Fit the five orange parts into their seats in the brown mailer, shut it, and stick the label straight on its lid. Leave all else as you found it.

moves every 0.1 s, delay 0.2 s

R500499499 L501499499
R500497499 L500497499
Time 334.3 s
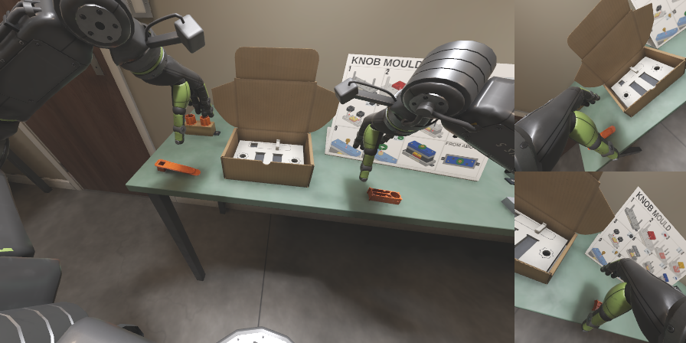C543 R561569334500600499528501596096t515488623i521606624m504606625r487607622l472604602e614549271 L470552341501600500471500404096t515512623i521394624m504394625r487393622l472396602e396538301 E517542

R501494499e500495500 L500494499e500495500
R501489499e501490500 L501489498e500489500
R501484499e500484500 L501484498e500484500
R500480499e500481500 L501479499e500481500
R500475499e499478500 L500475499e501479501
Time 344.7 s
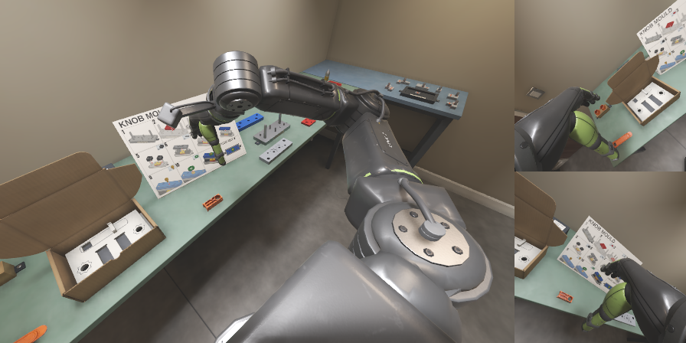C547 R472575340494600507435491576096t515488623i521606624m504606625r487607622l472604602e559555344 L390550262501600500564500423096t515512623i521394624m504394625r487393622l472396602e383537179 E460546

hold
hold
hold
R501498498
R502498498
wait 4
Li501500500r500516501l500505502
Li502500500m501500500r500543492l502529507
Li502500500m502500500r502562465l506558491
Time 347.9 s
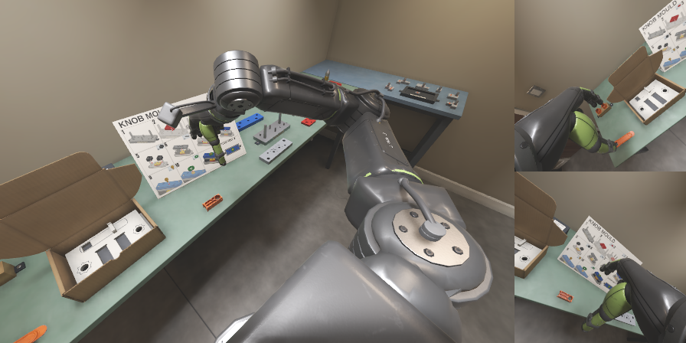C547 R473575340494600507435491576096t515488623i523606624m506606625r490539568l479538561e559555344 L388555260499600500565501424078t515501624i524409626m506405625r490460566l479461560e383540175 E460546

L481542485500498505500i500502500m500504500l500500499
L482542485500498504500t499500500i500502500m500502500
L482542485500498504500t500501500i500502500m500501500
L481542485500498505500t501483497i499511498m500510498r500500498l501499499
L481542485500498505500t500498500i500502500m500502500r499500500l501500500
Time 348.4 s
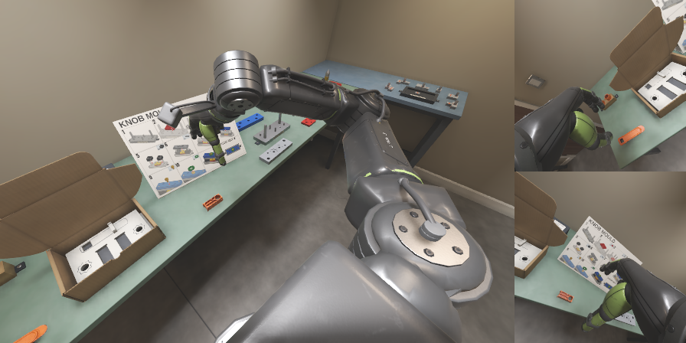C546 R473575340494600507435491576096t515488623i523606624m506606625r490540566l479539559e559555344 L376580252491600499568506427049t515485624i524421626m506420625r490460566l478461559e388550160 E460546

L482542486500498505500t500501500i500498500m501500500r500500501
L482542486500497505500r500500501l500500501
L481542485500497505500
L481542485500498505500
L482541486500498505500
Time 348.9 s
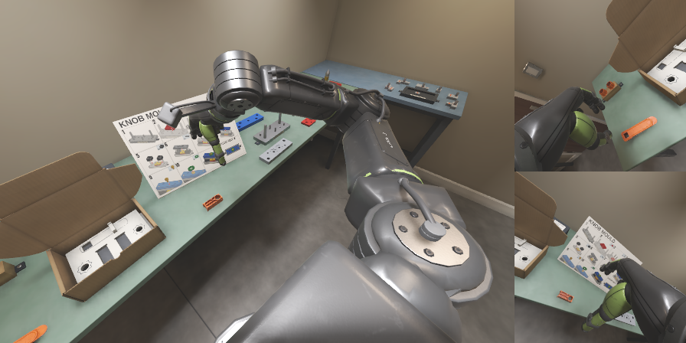C546 R473575340494600507435491576096t515488623i523606624m506606625r490540566l479539559e559555345 L367601245483599499570511429042t515482624i524425625m506424625r490460566l479461559e393554151 E460546

L484541487500498504500
L486540489500498503500
L491535494500499503500
L497530498
L500518499
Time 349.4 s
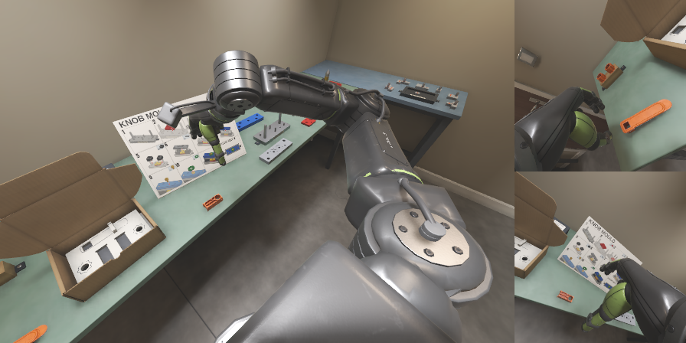C546 R473575340494600507435491576096t515488623i523606624m506606625r490540566l479539559e559555345 L357625237476597497571516432044t515483624i524423625m507423625r490460566l479461560e394556150 E460546

L501506500
hold
hold
hold
hold
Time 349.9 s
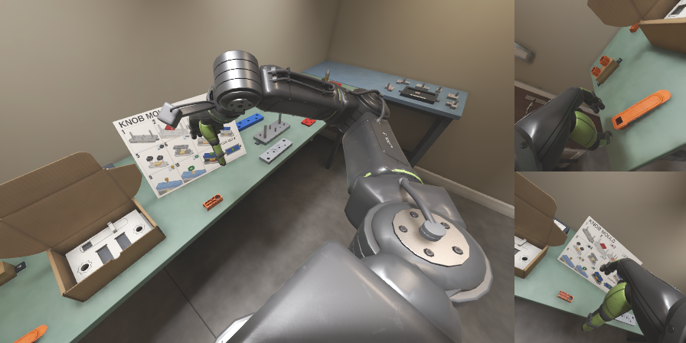C546 R473575340494600507435491576096t515488623i523606624m506606625r490540566l479539559e559555344 L355636236474597497571517432044t515483624i524423625m507423625r490460566l479461560e392559152 E460546

hold
L502498499
L502497499
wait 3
L506505505
L510511510
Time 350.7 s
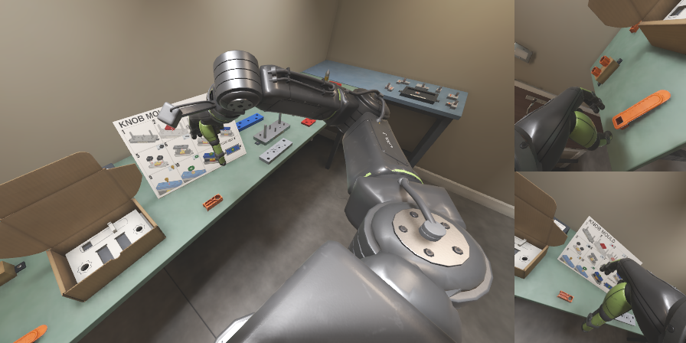C546 R473575340494600507435491576096t515488623i523606624m506606625r490540566l479539559e559555344 L355636236474597497571517432044t515483624i524423625m507423625r490460566l479461560e392558152 E460546

L509513509e492504512
L505513505501501500500
L502513502
L502513499500500500500
L501507499
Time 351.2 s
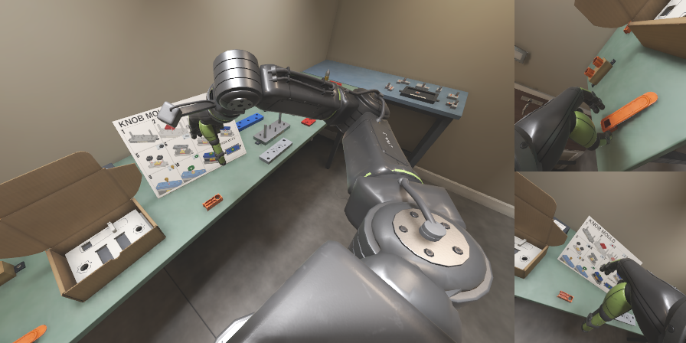C547 R473575340495600507435491576096t515488623i523606624m506606625r490540566l479539559e559555344 L358642239475597498571517432044t515483624i524423625m507423625r490460566l479461560e390560157 E460546

hold
L501499500
Lt500495500i500505500m500505500
hold
Li500505500m500505500
Lt500496500i500505500m500505500
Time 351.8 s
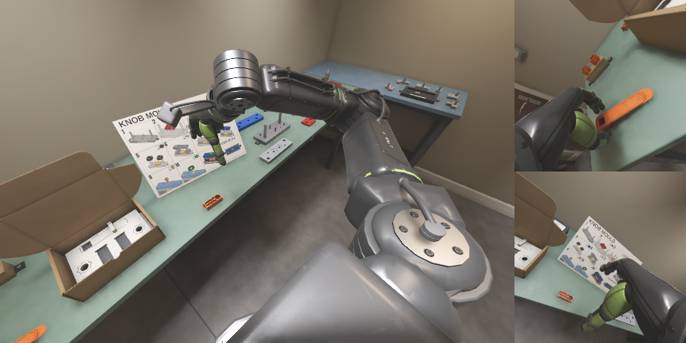C546 R473575340494600507435491576096t515488623i523606624m506606625r490540566l479539559e559555344 L358645239475597498571517432039t515481624i524426625m507426625r490460566l479461560e389562158 E460546

Li500505500m500505500
Lt500497500i500505500m500505500
Lt500497500i500505500m500505500
Lt500499500i500501500m499500500
Lt500493499i500503499m499502499r500500499l500500499
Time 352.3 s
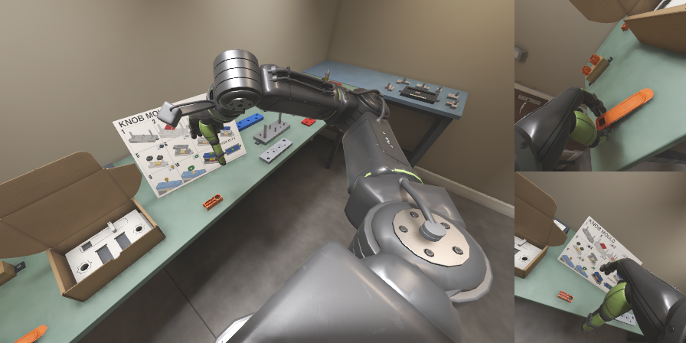C546 R473575340494600507435491576096t515488623i523606624m506606625r490540566l479539559e559555344 L358645239475597498571517432028t515477624i524433626m507433625r490460566l479461560e389562158 E460546

Lt501486497i499505498m499505498r500500497l500500497
Lt501482495i499508497m500507497l501500497
Lt502484496i499508498m500507497r500500497
Lt501483496i499509498m500509497r500500497l501499498
Ll501500498
Lr500500497l500500498
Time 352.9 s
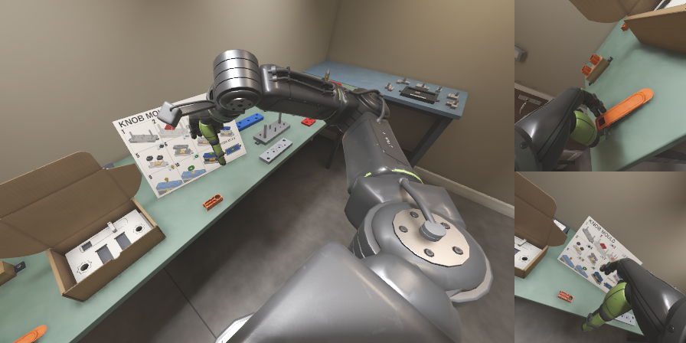C546 R473575340494600507435491576096t515488623i523606624m506606625r490540566l479539559e559555344 L358645239475597498571517432026t515475624i524434625m506434625r490460563l479461557e389562158 E460546

L501497499r500500497l500500498
L501486499
L501473500r500499497l500499498
L503463503501500500500
L505459507503500500500
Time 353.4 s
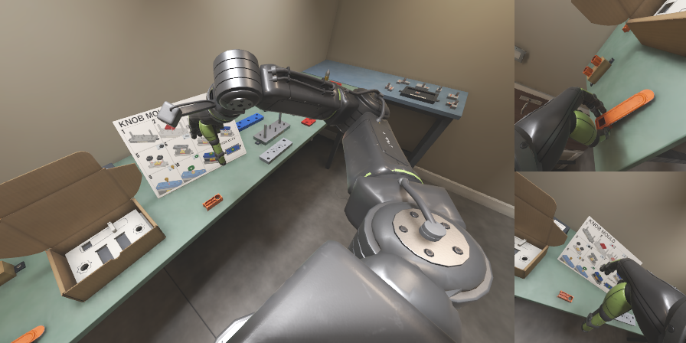C546 R473575340495600507435491576096t515488623i523606624m506606625r490540566l479539559e559555344 L358641239475597498571517432026t515475624i524434625m506434625r490460559l479460553e390561157 E460546

L509458515506501500500m500507498r499499499l500499499
L513460524508501499500
L515465531510501499500
L517471535511501500500t502483495m499508497r500498499
L519479538511501500500
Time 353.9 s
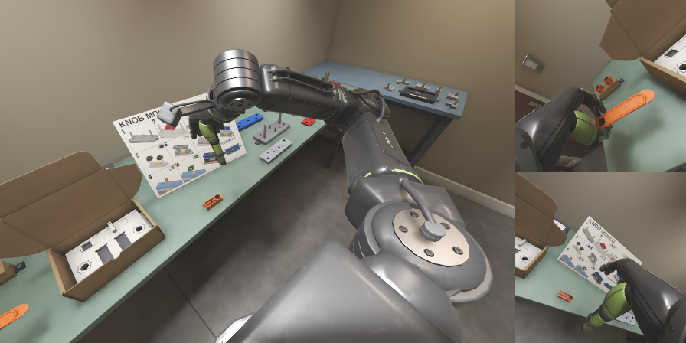C546 R473575340494600507435491576096t515488623i523606624m506606625r490540566l479539559e559555345 L362620248475597508571524433026t515475624i524434625m507434625r490458557l478459551e391557154 E460546

L521486541511501500500e486506530
L522493543511501500500e485506534
L522498544511501500500
L521502544511501500500
L521503543511501500500
